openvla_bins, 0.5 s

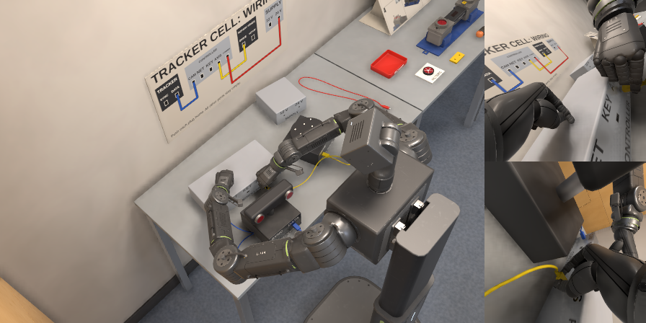R 88 93 1952, -11 37 92, -75 58 -32, 3, tips 15 28 104, 14 50 105, 6 37 53, -8 36 47, -18 35 43. L -40 73 1930, 17 14 98, -9 99 -13, 0, tips 9 -50 97, 17 -29 99, 5 -39 54, -8 -36 47, -18 -35 43. Base. Camera 1663, -11 -60 -79

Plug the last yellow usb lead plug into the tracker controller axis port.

126 127 130 128 128 128 0 127 128 127 128 128 128 128 128 128 128 128 128 128 128 128 128 129 128 128 128 129 0 125 146 138 125 111 138 128 128 129 128 128 130 128 128 129 128 128 128
